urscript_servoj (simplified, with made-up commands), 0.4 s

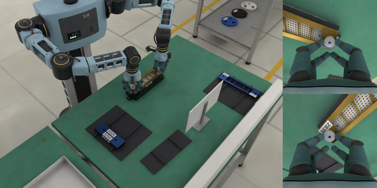R joints 82 -4 -91 75 -98 87 -159, 426 107 71, 0 0 -100, 53 85 0, 21, tips 19 -19 131, 19 18 131, -19 11 129, -19 -10 129. L joints 72 81 -81 124 -98 83 165, 381 318 71, 0 0 -100, -53 85 -1, 21, tips 19 18 131, 19 -19 131, -19 -7 128, -19 9 128. Torso joints 680. Base. Camera 1260 -401 1108, -56 38 -74, 56 83 0
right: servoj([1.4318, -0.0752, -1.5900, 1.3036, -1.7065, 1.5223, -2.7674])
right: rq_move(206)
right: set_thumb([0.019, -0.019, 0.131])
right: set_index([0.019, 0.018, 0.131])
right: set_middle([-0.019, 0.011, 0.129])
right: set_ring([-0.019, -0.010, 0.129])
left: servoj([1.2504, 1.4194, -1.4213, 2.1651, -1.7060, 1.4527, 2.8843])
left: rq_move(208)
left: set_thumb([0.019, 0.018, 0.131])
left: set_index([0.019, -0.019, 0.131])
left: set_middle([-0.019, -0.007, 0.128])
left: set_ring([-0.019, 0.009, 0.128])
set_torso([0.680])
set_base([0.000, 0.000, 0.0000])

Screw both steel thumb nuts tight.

right: servoj([1.4269, -0.0615, -1.5849, 1.3297, -1.7136, 1.5303, -2.5163])
right: rq_move(242)
right: set_thumb([0.019, -0.008, 0.128])
right: set_index([0.019, 0.000, 0.125])
right: set_middle([-0.019, 0.001, 0.125])
right: set_ring([-0.019, 0.000, 0.124])
left: servoj([1.2604, 1.4061, -1.4297, 2.1666, -1.7098, 1.4562, 2.6609])
left: rq_move(242)
left: set_thumb([0.019, 0.006, 0.127])
left: set_index([0.019, 0.001, 0.124])
left: set_middle([-0.019, -0.001, 0.125])
left: set_ring([-0.019, 0.002, 0.125])
set_base([0.000, 0.000, 0.0001])
